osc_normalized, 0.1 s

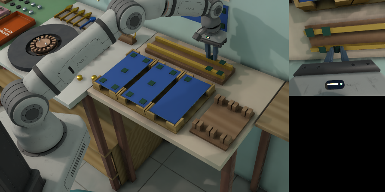R 594 -503 45, -2 -5 -100, 45 89 -5, 21. Base. Camera -527 -578 962, 67 23 -71, 22 -97 -11

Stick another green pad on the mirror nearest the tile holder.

[-0.003, 0.004, 0.043, 0.000, 0.000, 0.000, 0.61, 0.000, 0.000, 0.000]
